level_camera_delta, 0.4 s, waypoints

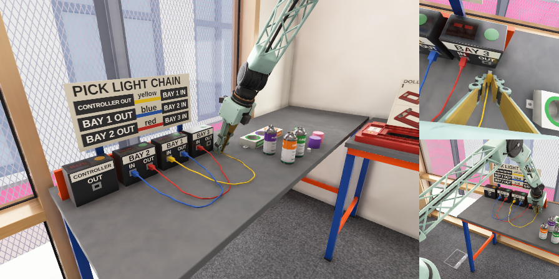R 39 376 898, -33 90 28, 65 0 76, 15. Camera 410, -1 35 94, 100 2 0

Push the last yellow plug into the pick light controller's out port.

R448441415500500500485
